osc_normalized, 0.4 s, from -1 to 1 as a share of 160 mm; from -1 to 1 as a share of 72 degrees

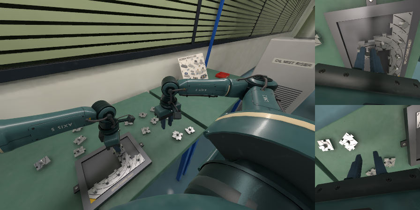R 341 -321 112, 1 0 -100, 16 99 0, 28. L 415 -92 63, -1 0 -100, -94 35 1, 13. Base. Camera 96 -56 496, 62 -52 -59, -64 -77 0

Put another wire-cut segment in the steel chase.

[0.001, -0.003, -0.002, 0.000, 0.000, 0.000, 0.48, -0.002, -0.016, -0.022, 0.002, -0.004, -0.010, 0.99, 0.000, 0.000, 0.000]
